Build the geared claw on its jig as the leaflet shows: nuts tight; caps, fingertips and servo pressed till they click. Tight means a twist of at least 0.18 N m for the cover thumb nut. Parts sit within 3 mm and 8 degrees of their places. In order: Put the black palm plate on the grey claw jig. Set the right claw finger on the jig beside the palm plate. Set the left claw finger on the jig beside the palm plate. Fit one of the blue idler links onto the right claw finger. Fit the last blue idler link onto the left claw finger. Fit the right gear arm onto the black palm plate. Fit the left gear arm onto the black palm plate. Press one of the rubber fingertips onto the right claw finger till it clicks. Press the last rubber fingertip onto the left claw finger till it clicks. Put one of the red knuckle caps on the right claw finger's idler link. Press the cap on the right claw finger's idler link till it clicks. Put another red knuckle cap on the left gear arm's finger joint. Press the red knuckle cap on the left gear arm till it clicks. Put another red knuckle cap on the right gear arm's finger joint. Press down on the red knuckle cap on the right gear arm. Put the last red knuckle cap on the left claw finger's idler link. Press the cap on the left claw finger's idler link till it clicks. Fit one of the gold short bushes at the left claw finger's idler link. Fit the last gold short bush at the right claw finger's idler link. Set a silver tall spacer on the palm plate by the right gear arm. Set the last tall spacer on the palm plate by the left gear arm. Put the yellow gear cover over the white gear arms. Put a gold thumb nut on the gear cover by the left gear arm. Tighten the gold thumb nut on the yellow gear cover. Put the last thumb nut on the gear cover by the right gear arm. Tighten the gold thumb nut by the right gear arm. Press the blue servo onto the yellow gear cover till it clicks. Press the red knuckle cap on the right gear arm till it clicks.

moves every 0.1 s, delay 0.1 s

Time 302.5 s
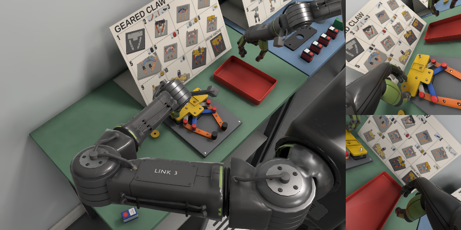C555 R563710456500600500413500549036t515521624i523572626m507572625r490540566l479539560e656637447 L497712401500600499522499402032t515477624i524430625m507430625r490460566l479461560e464645312

L499499499500455501500
L499499499500454501500
R500498499 L499499498499453501500e516510539
L499500498499451501500
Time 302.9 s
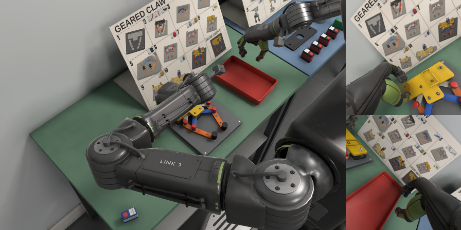C555 R563710456500600500413500550036t515521624i523572626m507572625r490540566l479539560e657637447 L497712401501600501579500438032t515477624i524430625m506430625r490460566l479461560e467652323

L499499498499451501500e521507539
L500500497498452501500e520492539
L500499497498456501500e518479537
L500498497499463501500e515478529
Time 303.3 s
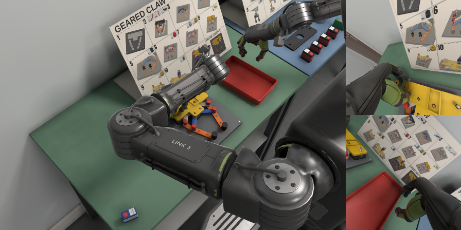C555 R563710456500600500413500550036t515521624i523572626m507572625r490540566l479539560e656637447 L497712401500600501600500507032t515477624i524430625m506430625r490460566l479461560e476654340

L500498498499474501500e510484518
L500498498500488500500
hold
hold
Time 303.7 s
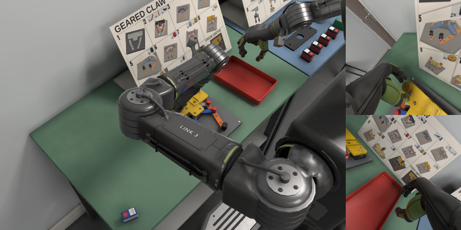C555 R563710456500600500413500549036t515521624i523572626m507572625r490540566l479539560e657637447 L497712400500600500593500537032t515477624i524430625m507430625r490460566l479461560e480647348

hold
Lt500495500i500505500m500504500
Le501495502
Lt500495500i500505500m500504500
L499500499t500501500i500505500m500504500
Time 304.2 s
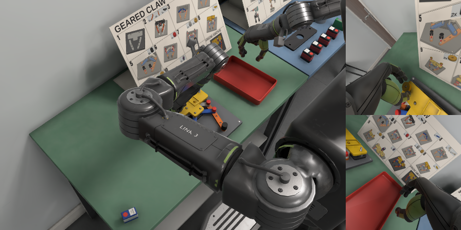C555 R563710456500600500413499550036t515521624i523572626m507572625r490540566l479539560e656637447 L497712400500600500593500537025t515474625i524434625m506434625r490460566l479461560e480646349

Li500505500m500504501
Li499500500m500504501
Lm500505500
Lt500496499i499503499m500502499
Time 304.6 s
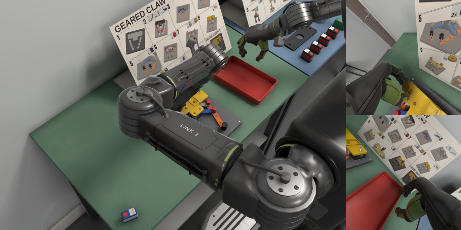C555 R563710456500600500413500550036t515521624i523572626m507572625r490540566l479539560e656637447 L497712400500600500593500537023t515476625i524436626m506438626r490460566l479461560e480646349

Lt501489498i500507499m500504498r500500498l500499498
Lr500500497l501500497
Lt501488497i499507498m499505497l501500497e501497502
Lt501487497i499508497m499506497r500500497l501500497e501492503
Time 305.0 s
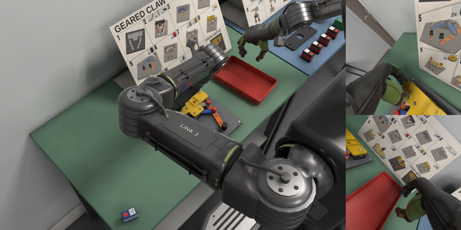C555 R563710456500600500413500549036t515521624i523572626m507572625r490540566l479539560e656637447 L497712400500600500593500537020t515474624i524437626m507439625r490460564l479461558e480646349

L500499499500507500500t501486496r500500497
L500499499500520500500r500500497l500500498
L500500499500532499500t501487497i498509498r500500497l500500498
L500500499500541499500l500500498e485484481
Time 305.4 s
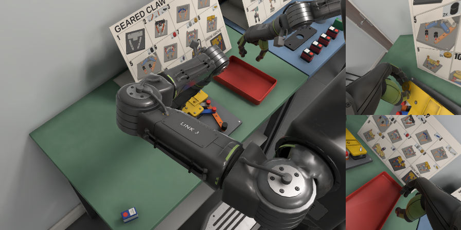C555 R563710456500600500413500549036t515521624i523572626m507572625r490540566l479539560e657637447 L497712400500600500599500517019t515473624i525437625m506440624r490460560l479461555e477642346

L500500500500546499500i498509497r500499497l500499498
L501501500500548499500t501485496i498510496l500499498
L501501500500548499500t501483495i498511496m500506498
L502500499501548499500t502481494i498512496m500507497r499499499l500499499
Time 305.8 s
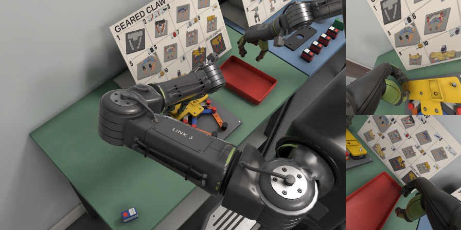C555 R563710456500600500413500550036t515521624i523572626m507572625r490540566l479539560e656637447 L497712401500600500591500458019t515473624i524438625m506440624r491459557l479460552e471636337

L502500499501547499500e486490465
L502501499500546499500r499499499l500499499
L502500499500543499500r500498499e494485478
L502500499500539499500
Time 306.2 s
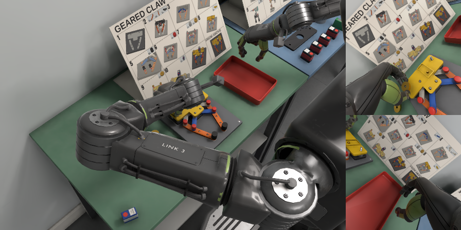C555 R563710456500600500413500550036t515521624i523572626m507572625r490540566l479539560e657637447 L497712401499600499532500405018t515472624i524438625m506439624r490458556l478459551e465630320

L503501499500535498500e500486495
L503501498500532498500e503485503
L502500498501527499500
L501500499501521499500e508480514
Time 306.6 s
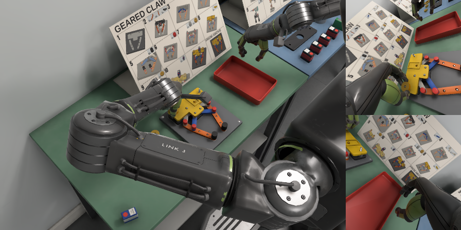C555 R563710456500600500413500550036t515521624i523572626m507572625r490540566l479539560e657637447 L497712401500600499481499402018t514472624i524438625m506439624r490457556l478458551e466621321

L501500500500516500500e502498505
L501500500500514500500
L502500499500516500500m500506498
L502500499500523500500e491546485
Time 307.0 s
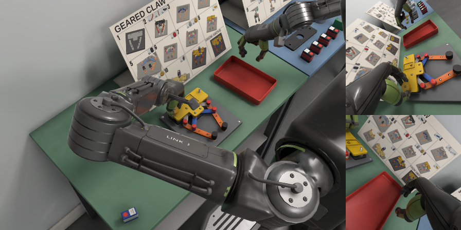C555 R563710456500600500413500549036t515521624i523572626m507572625r490540566l479539560e657637447 L498712402499600500457500410018t514473624i524439625m506440624r490457556l478458551e465625320

L502500499499530499500
L502500498499536499500
L502500498500540499500
L502500498500544499500e510518529
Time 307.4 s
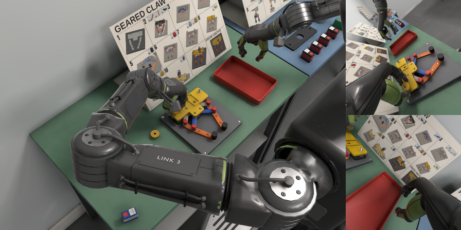C555 R563710456500600500413500550036t515521624i523572626m507572625r490540566l479539560e657637447 L498712401499600500425499434019t515473624i524439625m505440624r490457556l478458551e464639319

L502500498500547499500
L502500498499549500500t502480494m501505498
L502500497499549500500e522504544
L501500497499548500500
